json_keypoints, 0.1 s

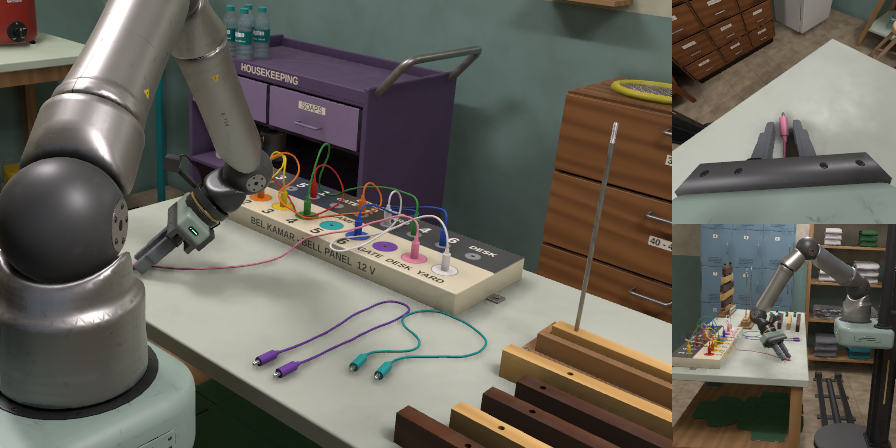R 377 358 16, -58 45 -68, 62 79 -1, 25. Camera -323 -643 573, 70 60 -37, 67 -74 6
{"arm": {"points": [447.2, 304.0, 97.1, 363.2, 339.9, 16.1, 391.1, 375.8, 15.7]}}

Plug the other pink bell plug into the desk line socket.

{"arm": {"points": [447.6, 303.6, 97.2, 371.3, 349.5, 16.0, 383.9, 365.6, 15.8]}}
